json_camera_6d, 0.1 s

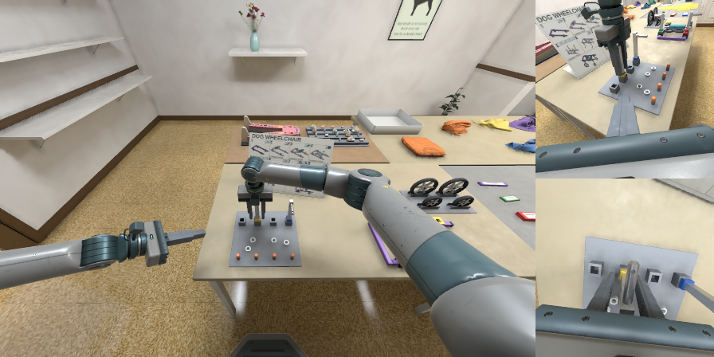R -46 160 775, 0 73 68, 100 -1 1, 40. L -234 193 626, 72 4 69, 56 56 -61, 0. Base. Head 0 43. Camera 709, 0 -73 -68
{"right": {"position": [-0.046, 0.160, 0.775], "rotation": [-0.010, -0.678, 0.735, 1.000, -0.009, 0.006], "gripper": 0.040}, "left": {"position": [-0.234, 0.193, 0.626], "rotation": [0.417, -0.824, -0.383, 0.556, 0.565, -0.610], "gripper": 0.000}, "base": [0.000, 0.000, 0.000], "head": [-0.002, 0.747]}

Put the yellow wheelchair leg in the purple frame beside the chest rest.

{"right": {"position": [-0.046, 0.164, 0.778], "rotation": [-0.011, -0.681, 0.732, 1.000, -0.007, 0.008], "gripper": 0.040}, "left": {"position": [-0.234, 0.193, 0.626], "rotation": [0.417, -0.824, -0.383, 0.556, 0.565, -0.610], "gripper": 0.000}, "base": [0.000, 0.000, 0.000], "head": [-0.001, 0.747]}
